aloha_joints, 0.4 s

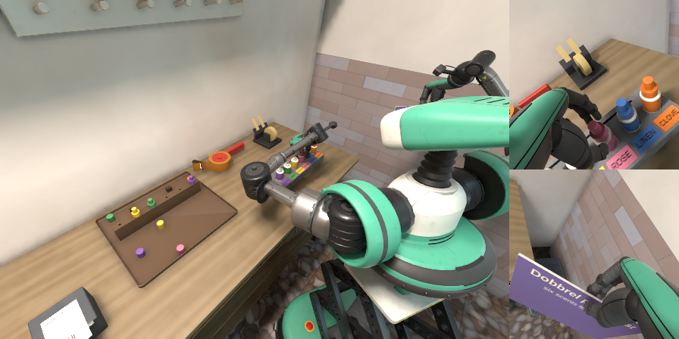R joints 130 87 -73 117 -95 106 -136, 395 -394 342, 0 0 -100, 94 -33 0, 0, tips 15 39 124, 24 52 126, 6 53 125, -10 43 56, -22 42 51. L joints 87 30 -78 103 41 -82 88, 581 14 100, 12 -20 -97, -97 -23 -7, 35, tips 15 -22 125, 24 -72 125, 6 -71 125, -10 -40 59, -22 -41 53. Torso joints 213. Base. Camera -177 538 717, 72 -27 -63, -34 -94 2
[1.518, 0.520, -1.355, 1.792, 0.713, -1.437, 1.536, 0.36, 0.015, -0.022, 0.125, 0.024, -0.072, 0.125, 0.006, -0.071, 0.125, -0.010, -0.040, 0.059, -0.022, -0.041, 0.053, 2.264, 1.521, -1.278, 2.047, -1.664, 1.854, -2.375, 0.00, 0.015, 0.039, 0.124, 0.024, 0.052, 0.126, 0.006, 0.053, 0.125, -0.010, 0.043, 0.056, -0.022, 0.042, 0.051, 0.213, 0.000, 0.000, 0.000]

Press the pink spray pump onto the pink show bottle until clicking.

[1.540, 0.489, -1.360, 1.756, 0.743, -1.481, 1.499, 0.37, 0.015, -0.021, 0.125, 0.024, -0.072, 0.125, 0.006, -0.072, 0.125, -0.010, -0.040, 0.063, -0.021, -0.039, 0.059, 2.264, 1.521, -1.278, 2.046, -1.664, 1.854, -2.376, 0.00, 0.018, 0.058, 0.117, 0.021, 0.041, 0.121, 0.005, 0.045, 0.121, -0.010, 0.043, 0.056, -0.021, 0.042, 0.051, 0.213, 0.000, 0.000, 0.000]
